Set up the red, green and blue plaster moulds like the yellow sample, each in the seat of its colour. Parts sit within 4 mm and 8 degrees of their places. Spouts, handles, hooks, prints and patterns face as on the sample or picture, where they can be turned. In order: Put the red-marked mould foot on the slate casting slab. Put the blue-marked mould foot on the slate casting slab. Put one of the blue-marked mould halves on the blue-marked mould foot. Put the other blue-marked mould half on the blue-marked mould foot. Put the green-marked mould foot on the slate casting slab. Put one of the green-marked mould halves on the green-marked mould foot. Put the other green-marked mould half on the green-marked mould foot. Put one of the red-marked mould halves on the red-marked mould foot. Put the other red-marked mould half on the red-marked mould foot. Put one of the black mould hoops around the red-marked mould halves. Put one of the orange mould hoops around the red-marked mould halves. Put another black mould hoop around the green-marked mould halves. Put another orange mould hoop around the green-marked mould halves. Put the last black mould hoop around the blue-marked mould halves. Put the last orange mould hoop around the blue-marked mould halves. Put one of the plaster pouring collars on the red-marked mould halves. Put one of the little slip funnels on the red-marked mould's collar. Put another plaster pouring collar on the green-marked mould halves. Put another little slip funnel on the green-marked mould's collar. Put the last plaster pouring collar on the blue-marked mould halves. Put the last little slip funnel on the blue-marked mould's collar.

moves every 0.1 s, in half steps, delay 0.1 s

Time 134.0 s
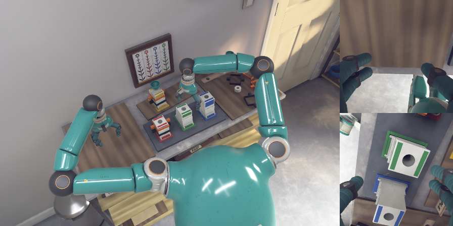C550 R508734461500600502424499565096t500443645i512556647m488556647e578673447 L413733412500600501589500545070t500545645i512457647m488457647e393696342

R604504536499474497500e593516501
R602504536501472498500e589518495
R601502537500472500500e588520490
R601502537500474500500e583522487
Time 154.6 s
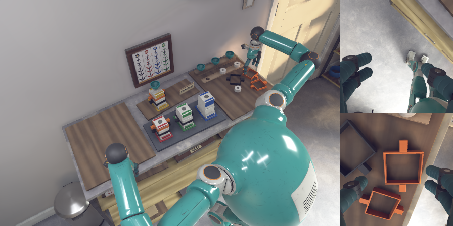C550 R601760546500600500572500569083t500449646i512550647m488550647e654709493 L443733356499600500541500591070t500545645i512457647m488457647e471696290

R507522505
R502508501500500500500
hold
hold
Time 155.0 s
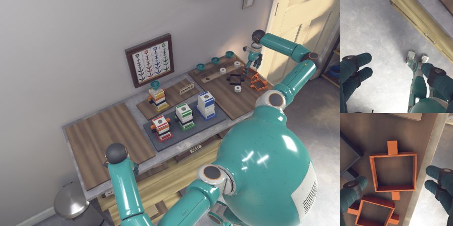C550 R604765548500600501573500568083t500449646i512550647m488550647e654709493 L443733356499600500541500591070t500545645i512457647m488457647e471696290

R499512497
R499524497498500499500
R499526497e499506502
R499520497
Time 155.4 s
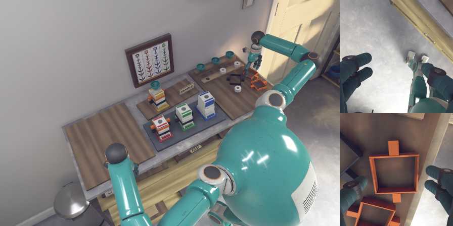C550 R603767547500600500573500568083t500449646i512550647m488550647e654709493 L443733356499600500541500591070t500545645i512457647m488457647e471696290

R499512497
R500504500
hold
hold
